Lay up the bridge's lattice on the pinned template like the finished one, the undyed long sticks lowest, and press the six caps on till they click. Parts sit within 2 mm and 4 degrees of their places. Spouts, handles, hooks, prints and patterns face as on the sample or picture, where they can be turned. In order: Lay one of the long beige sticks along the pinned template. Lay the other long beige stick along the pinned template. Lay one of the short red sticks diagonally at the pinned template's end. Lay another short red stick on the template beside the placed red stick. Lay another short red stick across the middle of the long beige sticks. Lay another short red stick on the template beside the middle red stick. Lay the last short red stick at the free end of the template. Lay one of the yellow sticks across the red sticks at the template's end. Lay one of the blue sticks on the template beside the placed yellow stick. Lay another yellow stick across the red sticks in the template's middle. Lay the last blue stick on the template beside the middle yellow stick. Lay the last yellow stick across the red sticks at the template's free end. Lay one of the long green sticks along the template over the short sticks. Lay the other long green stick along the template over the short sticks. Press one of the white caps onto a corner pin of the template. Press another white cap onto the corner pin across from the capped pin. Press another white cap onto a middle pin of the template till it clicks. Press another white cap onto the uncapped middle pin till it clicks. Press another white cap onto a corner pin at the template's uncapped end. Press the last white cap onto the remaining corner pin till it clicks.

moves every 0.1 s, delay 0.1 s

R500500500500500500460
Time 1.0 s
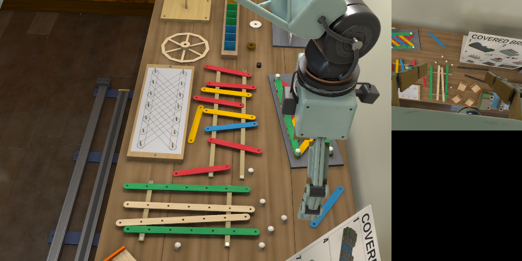C546 R549690404500600500491500400176e453542378

R497503502500500500460
R492508505500500500460
R484516510500500500460
R476524515500500500460
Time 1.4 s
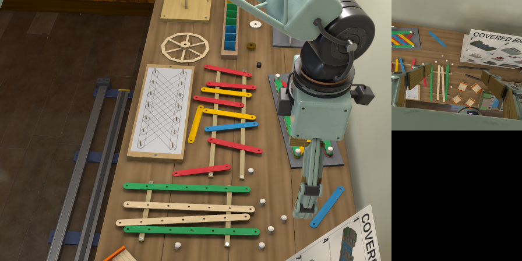C546 R547692405500600500491500400151e453542379

R469530520500499500460
R466533522500499500460
R464534522500500500460
R464535522501500500460
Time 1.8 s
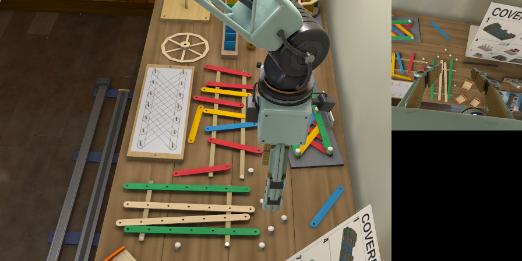C546 R535705414500600499492499400093e452542384

R465535523501499501460
R465534523501499501460
R465535523501499501469
R464535522
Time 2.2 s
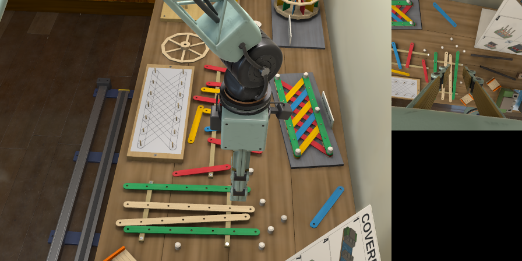C546 R520720424501600499493499400035e452544391

R465535522
R465534522
R465535522
R467537521501499501500
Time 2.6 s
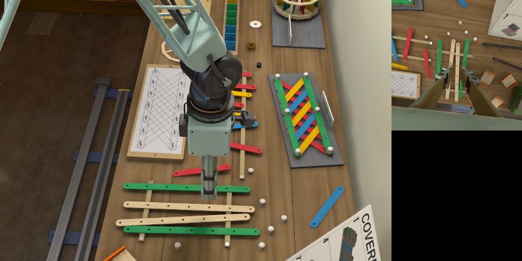C546 R505735433501600499493499400026e453547402

R473536517
R482533512
R490526505
R496518502
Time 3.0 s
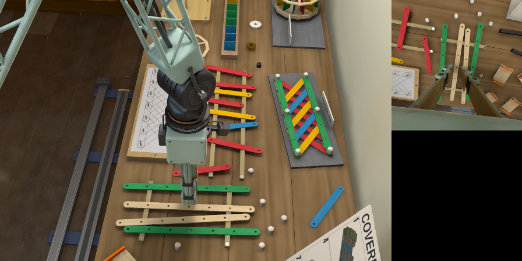C546 R495749439501600499494499400026e458554414

R499510500
hold
hold
hold
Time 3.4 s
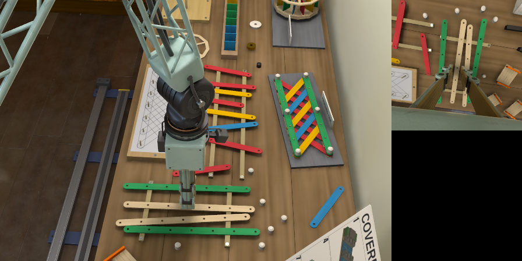C546 R495753440500600500494500400026e461558416

R501501500
R501505500
R501509499
R500512499
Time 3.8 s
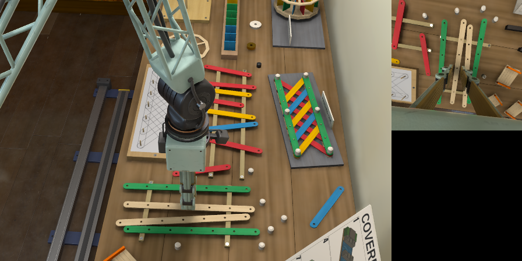C546 R495754440500600500494500400026e462558416

R500512500
R500510500
R500507500
R500504500
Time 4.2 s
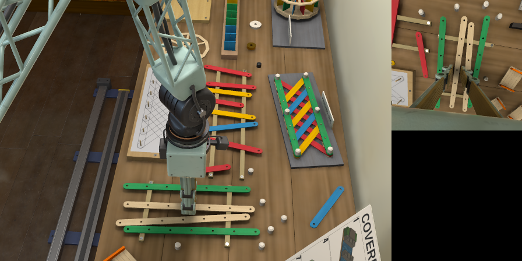C546 R495759439500600500494500400026e465562418

hold
R500500500
hold
R500500500500500500490
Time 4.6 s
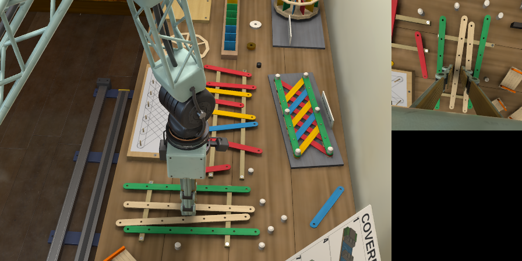C546 R495759439500600500494500400026e466562419

R500500500
hold
hold
hold
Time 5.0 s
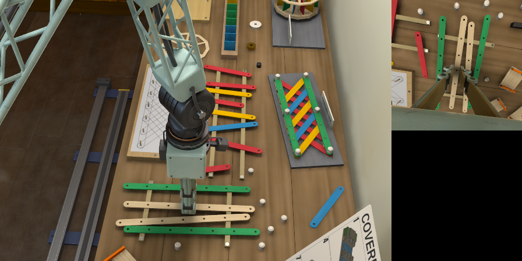C546 R495759439500600500494500400018e466562419

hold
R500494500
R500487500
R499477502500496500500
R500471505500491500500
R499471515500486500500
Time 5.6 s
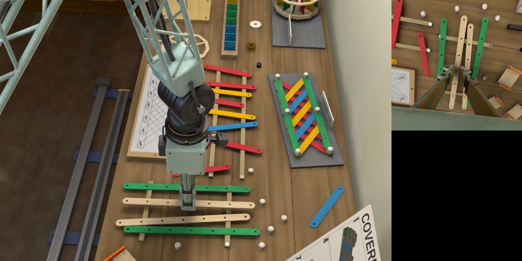C546 R495754440500600500496500400018e462559417

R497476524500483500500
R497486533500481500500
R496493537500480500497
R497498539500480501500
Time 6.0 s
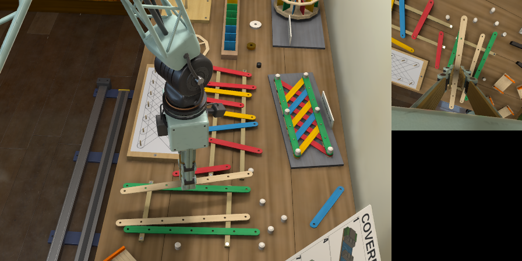C546 R494744448501600500519500402018e453553417

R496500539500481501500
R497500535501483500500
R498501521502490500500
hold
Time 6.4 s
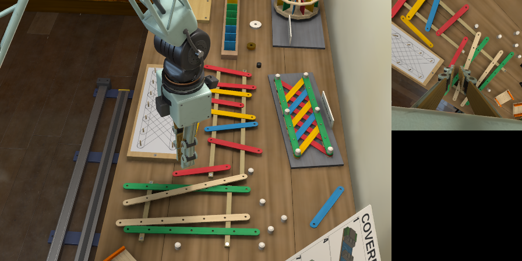C546 R493744464500600498545498411015e450556426

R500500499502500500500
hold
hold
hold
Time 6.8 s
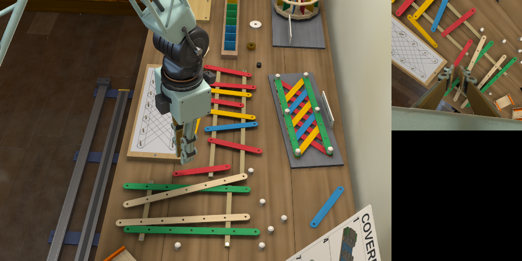C546 R492744466500600500548500412015e450556426

R500497498500500500507
R500494494
R501494485500502500500
R502498476501506500500
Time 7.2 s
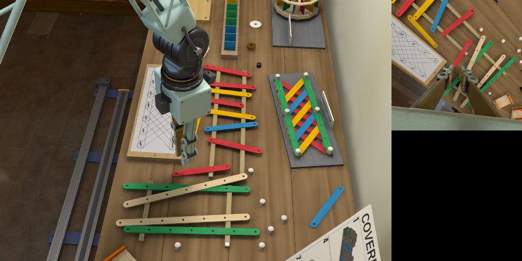C546 R493743465500600500548500412022e450555425

R502504470503511500500
R501508471504514501500
R501516478503513501500
R501521487502510500500
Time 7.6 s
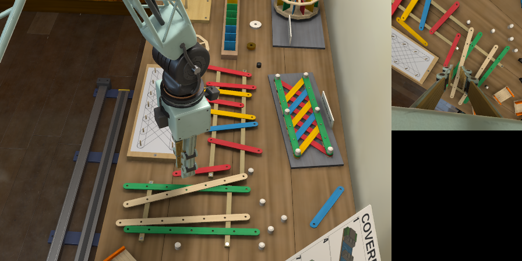C546 R493743454500600504536504407022e452553418

R500520496501506500500
R499513499
R501506500
R500502500
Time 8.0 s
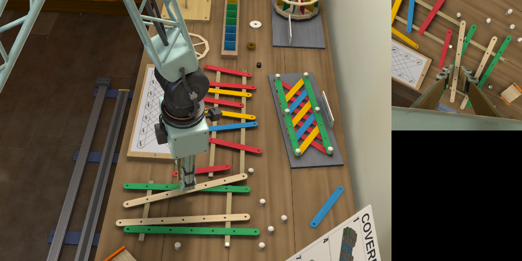C546 R493751451501600507526506404022e458557419

hold
hold
R500505500
R500511500
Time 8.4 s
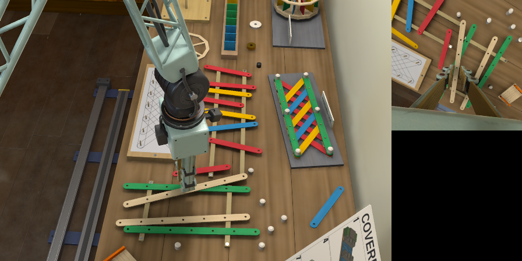C546 R493752451501600506526506404022e458557419

R500515501
R500514501
R500511501501500500500
R500508500
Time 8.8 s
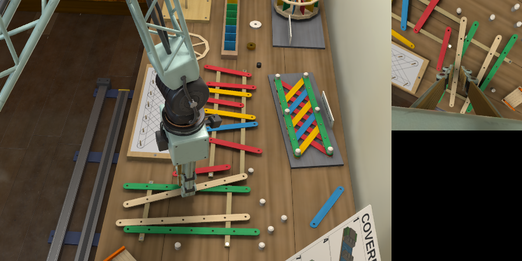C546 R493757451500600506526506404022e462561422

R500504500
hold
hold
R500501500500500500494
hold
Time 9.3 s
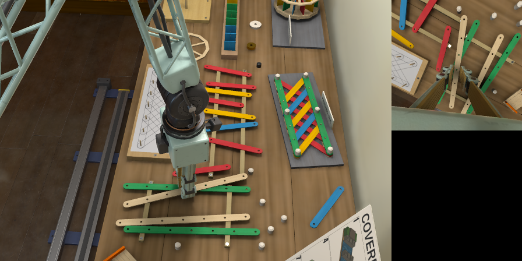C546 R493759451500600507526507404022e463562422

hold
hold
hold
hold
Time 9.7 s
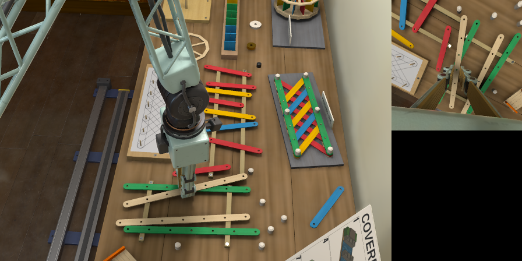C546 R493759451500600507526507404018e463562422

R501495500
R500487501500499499500
R500475503499495499500
R499468508499490500500
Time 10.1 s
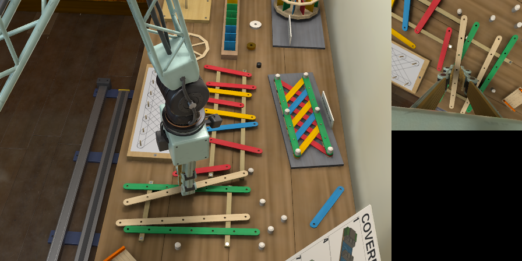C546 R493755451501600507527507404018e461561421

R498470521499484500500
R496479533499481500500
R496490542498479499500
R496496544499479500500
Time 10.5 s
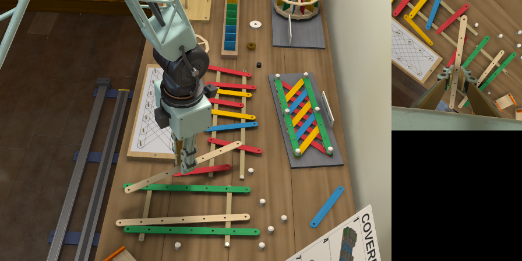C546 R492744461500600505549505413018e452554420

R495500545499480500500
R496500544500480500500
R495500545500480499500
R495500544501480499500
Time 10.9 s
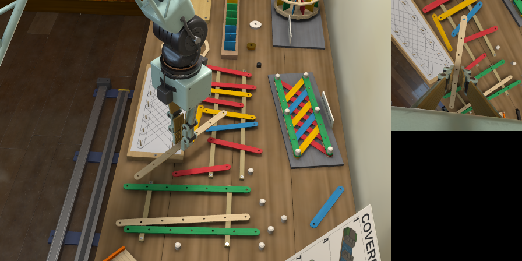C546 R491744480499600502572502431018e449558431

R495500545501479500500
R496501544501479500500
R496501544500480500500
R495500544501480499500
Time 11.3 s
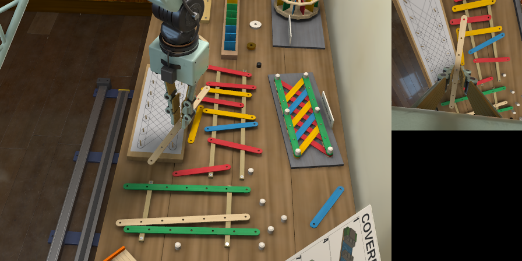C546 R489744498499600500590501456018e446563442

R496501544501480499500
R496503544501480499500
R496509540501484500500
R496514534501488500500
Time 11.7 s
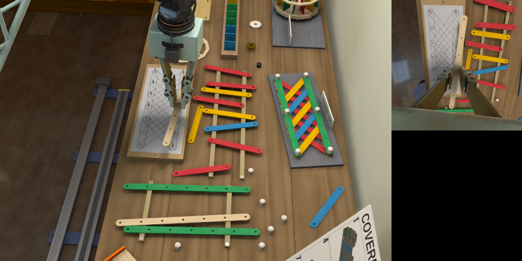C546 R488744516500600499599500483018e444570452

R498516520501493499500
R499514508
R500508499
hold
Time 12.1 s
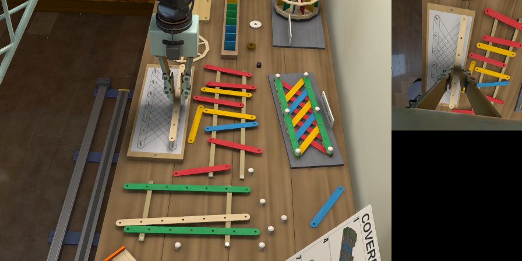C546 R487750524500600498600499492018e444577460

hold
R500500500
hold
hold
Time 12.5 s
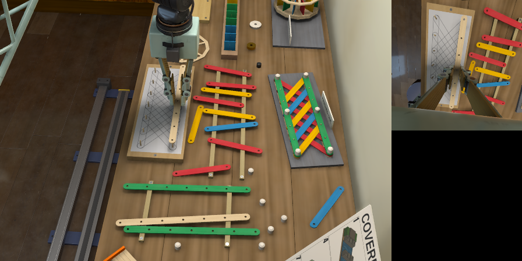C546 R487751523501600500600499492018e444577459

R500501500
R500503500
R500505500
R501507500
R501509500
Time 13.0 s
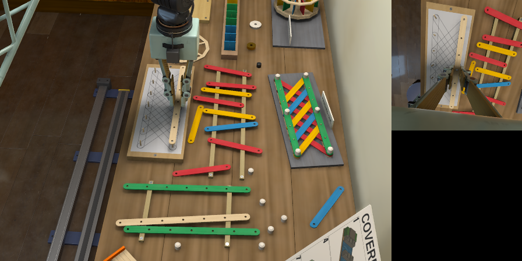C546 R487752523500600500600499491018e444577460

R500510501
R500509500
R500507500
R500505500
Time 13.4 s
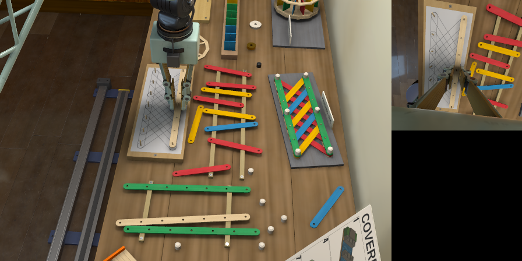C546 R487755524500600500600499491018e446580461

hold
hold
hold
R500500500500500501507
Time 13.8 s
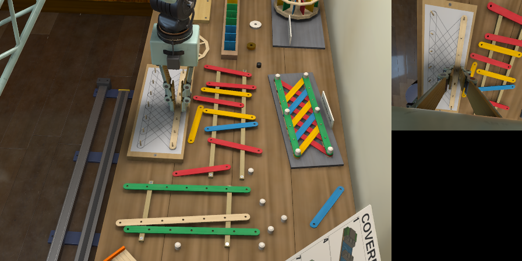C546 R487757524501600500600499491018e446580462

hold
hold
hold
hold
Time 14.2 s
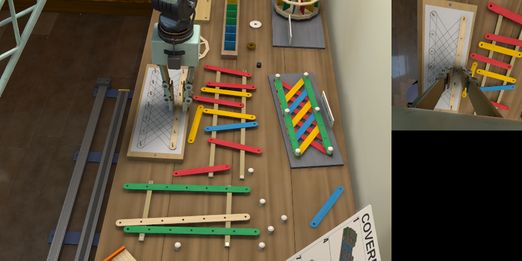C546 R487757524500600500600500491025e446580462

hold
R500494500500500500497
R500487499500501500500
R501475494500504500500
R503470487500507500500
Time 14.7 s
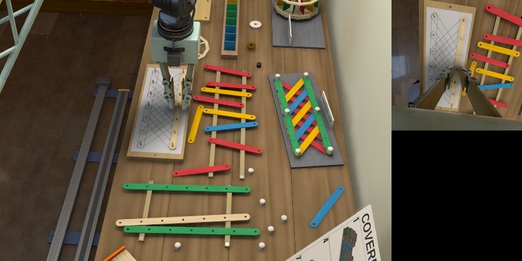C546 R487753523500600500600500490022e446579461

R506474474500512500500
R508484463500517500500
R511494457500520500500
R511498455499520500500
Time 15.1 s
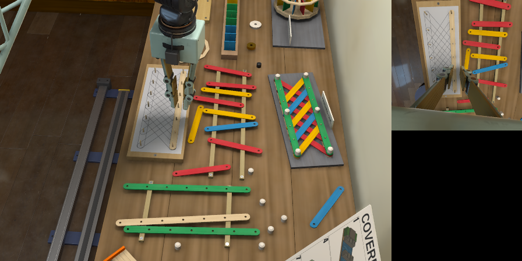C546 R490744512500600501596500471022e444570451

R511500454499520501500
R510500455499520501500
R511499455499520500500
R510501455498520500500
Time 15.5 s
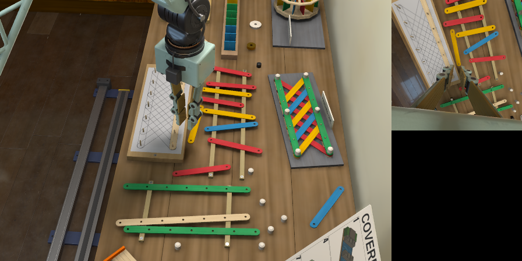C546 R494743492500600502583501445022e448564441

R511501455498520500500
R511500455498520500500
R510500455498520500500
R510500455498519500500
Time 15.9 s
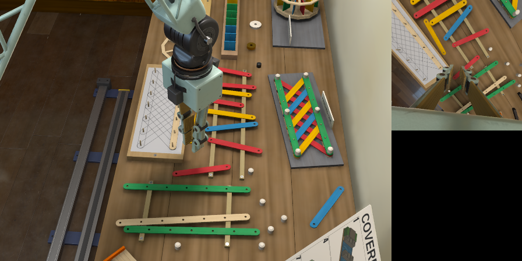C546 R498744474500600501564501423022e452560431

R511500455498519500500
R511500455498520500500
R511500455499520500500
R510500455499520500500
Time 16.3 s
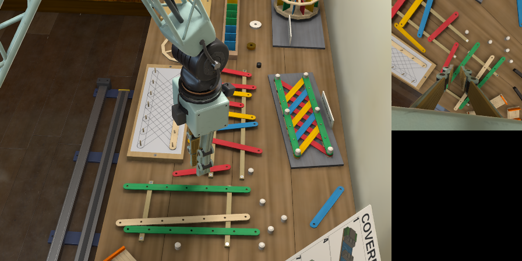C546 R502744455500600501539501408022e456556420

R510501455498520500500
R510505457498519500500
R509512463498515500500
R507518471498511500500
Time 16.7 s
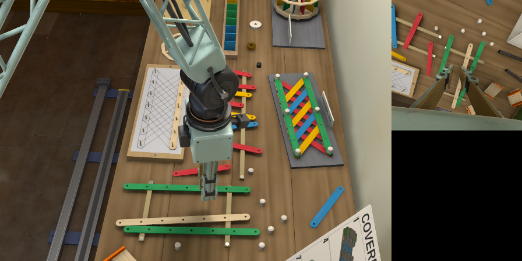C546 R506745437500600501512501401022e461554409

R504519484498506500500
R501516494
R500509500
hold
